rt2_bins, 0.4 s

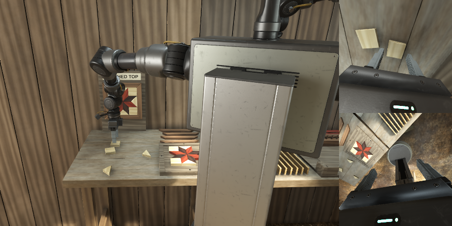R 317 13 453, 0 0 -100, 0 -100 0, 110. L 277 732 45, 0 0 -100, 86 51 0, 61. Base. Camera -673 -91 654, 83 43 -35, 46 -89 2

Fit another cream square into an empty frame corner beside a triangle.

0 128 128 128 128 128 128 0 128 129 111 128 126 128 113 128 128 128
